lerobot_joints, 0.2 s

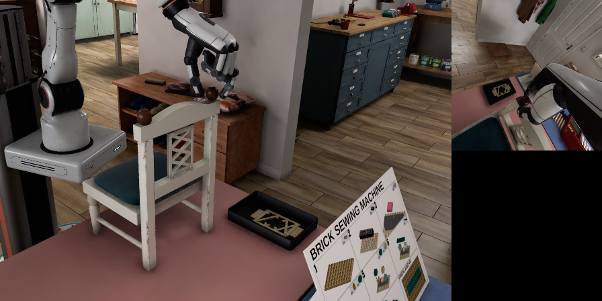R joints 27 9 78 3 76 -66, 637 -176 1146, 1 -1 -100, 98 22 1, 20, tips 21 38 176, 22 94 178, 10 64 90, -14 61 80, -32 59 72. Torso joints 410. Base. Camera 955 -1099 1460, -26 86 -44, 95 31 5
{"j1.pos": 26.5, "j2.pos": 9.0, "j3.pos": 77.8, "j4.pos": 3.4, "j5.pos": 76.2, "j6.pos": -65.9, "grip.pos": 14, "thumb_x.pos": 21.3, "thumb_y.pos": 38.1, "thumb_z.pos": 176.3, "index_x.pos": 21.6, "index_y.pos": 94.4, "index_z.pos": 178.0, "middle_x.pos": 9.6, "middle_y.pos": 63.8, "middle_z.pos": 89.7, "ring_x.pos": -14.1, "ring_y.pos": 60.9, "ring_z.pos": 79.8, "little_x.pos": -31.5, "little_y.pos": 59.3, "little_z.pos": 72.3, "t1.pos": 410.4, "forward.pos": 0.0, "left.pos": 0.0, "turn_left.pos": 0.0}

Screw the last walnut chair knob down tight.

{"j1.pos": 26.5, "j2.pos": 9.0, "j3.pos": 77.7, "j4.pos": 3.3, "j5.pos": 76.2, "j6.pos": -65.9, "grip.pos": 15, "thumb_x.pos": 21.5, "thumb_y.pos": 37.3, "thumb_z.pos": 176.3, "index_x.pos": 21.6, "index_y.pos": 95.1, "index_z.pos": 178.0, "middle_x.pos": 8.6, "middle_y.pos": 60.8, "middle_z.pos": 100.7, "ring_x.pos": -14.1, "ring_y.pos": 59.9, "ring_z.pos": 86.8, "little_x.pos": -30.5, "little_y.pos": 57.3, "little_z.pos": 78.2, "t1.pos": 410.3, "forward.pos": 0.0, "left.pos": 0.0, "turn_left.pos": 0.0}
